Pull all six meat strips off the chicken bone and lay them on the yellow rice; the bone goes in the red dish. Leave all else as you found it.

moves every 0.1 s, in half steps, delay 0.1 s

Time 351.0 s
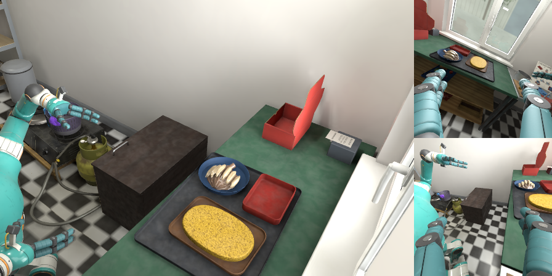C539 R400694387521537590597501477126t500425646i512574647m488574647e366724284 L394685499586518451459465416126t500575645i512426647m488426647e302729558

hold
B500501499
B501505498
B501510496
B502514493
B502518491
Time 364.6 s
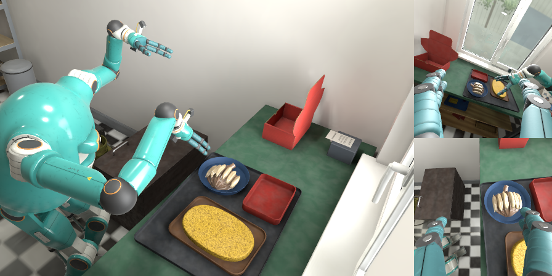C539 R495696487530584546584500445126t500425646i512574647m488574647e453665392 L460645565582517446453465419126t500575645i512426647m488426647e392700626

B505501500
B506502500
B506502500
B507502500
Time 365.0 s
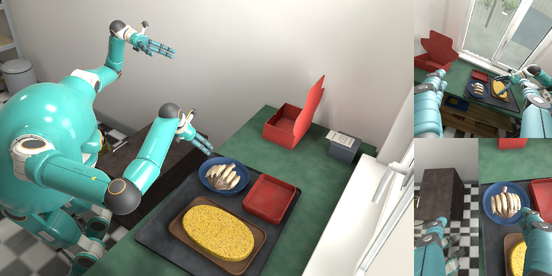C539 R497696488530584546584500445126t500425646i512574647m488574647e455665392 L462645565582517446453465419126t500575645i512426647m488426647e393700627

B508501500
B508501500
B508502500
B509502500
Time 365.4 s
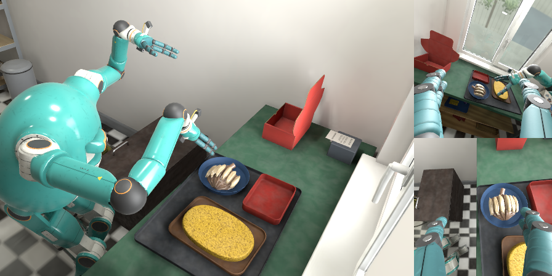C539 R500696488530584546584500445126t500425646i512574647m488574647e458665393 L466645566582517446453465419126t500575645i512426647m488426647e397700627

B509502500
B510502500
B510503499
B510503499
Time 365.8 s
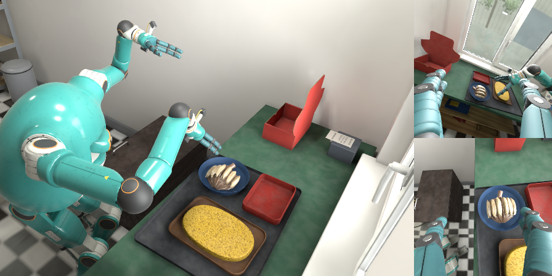C539 R505696489530584546584500445126t500425646i512574647m488574647e463665394 L470645566582517445453465419126t500575645i512426647m488426647e402700628

B510502500
B511502500
B511502500
B510503500
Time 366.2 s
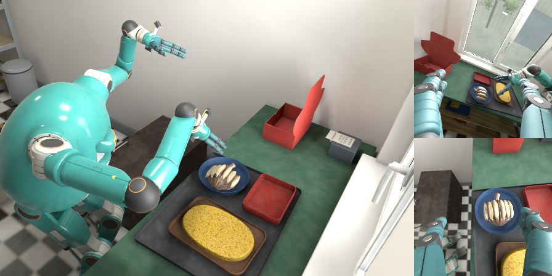C539 R509696489530584546584500445126t500425646i512574647m488574647e466665394 L474645567582517445453465419126t500575645i512426647m488426647e406700628

B510503500
B510502500
B509502500
B509502499
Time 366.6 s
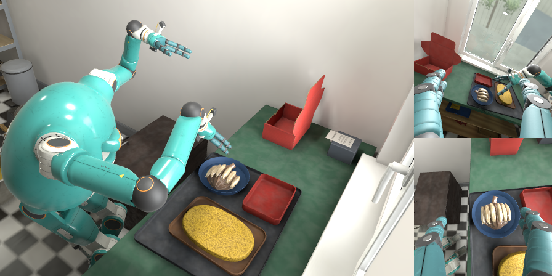C539 R514697490530584546584500445126t500425646i512574647m488574647e472665395 L480645568582517445453465419126t500575645i512426647m488426647e411700629

B508502499
B508502500
B507502500
B507501500
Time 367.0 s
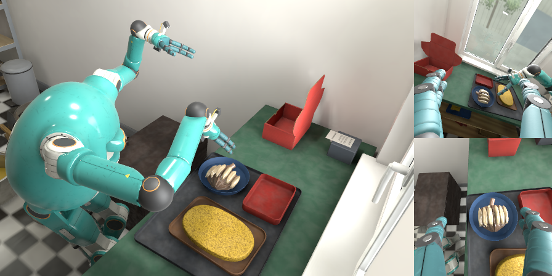C539 R517696491530584546584500445126t500425646i512574647m488574647e475665396 L483645568582517445453465419126t500575645i512426647m488426647e414700630

B506501500
B505501500
B504501500
B503501500
